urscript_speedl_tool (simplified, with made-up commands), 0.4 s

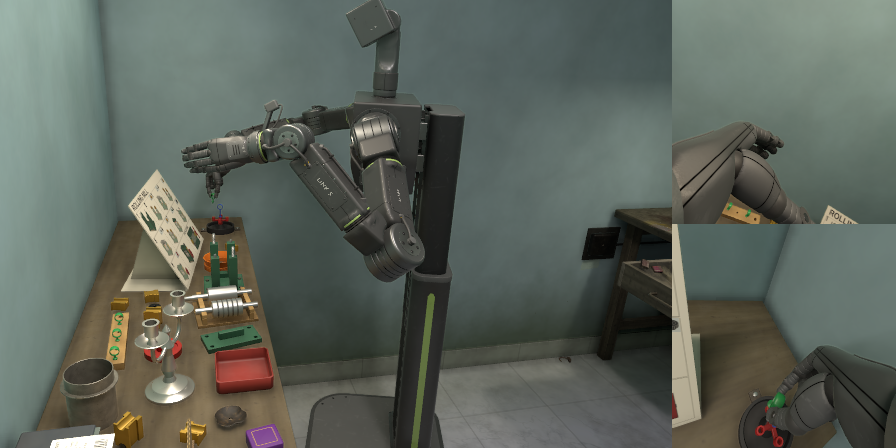R -401 551 1825, -1 96 -27, -75 17 64, 8, tips 12 25 105, 13 53 106, 5 37 57, -8 34 51, -18 34 46. L -253 246 1122, -59 31 74, 78 -1 62, 81, tips 13 10 103, 18 -89 104, 3 -90 105, -11 -90 102, -24 -88 86. Base. Camera 689, 2 33 94, 100 -5 0

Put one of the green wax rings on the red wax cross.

right: speedl(in_tool([-0.036, 0.041, 0.068, 0.02, -0.08, 0.06]), a=5)
right: rq_move(255)
right: set_thumb([0.000, 0.000, 0.000])
right: set_index([0.000, 0.000, 0.000])
right: set_middle([0.000, 0.000, 0.000])
right: set_ring([0.000, 0.000, 0.000])
right: set_little([0.000, 0.000, 0.000])
left: speedl(in_tool([0.000, -0.001, 0.000, 0.00, 0.00, 0.00]), a=5)
left: rq_move(0)
left: set_thumb([0.000, 0.000, 0.000])
left: set_index([0.000, 0.000, 0.000])
left: set_middle([0.000, 0.000, 0.000])
left: set_ring([0.000, 0.000, 0.000])
left: set_little([0.000, 0.000, 0.000])
set_base([0.000, 0.000, 0.000])
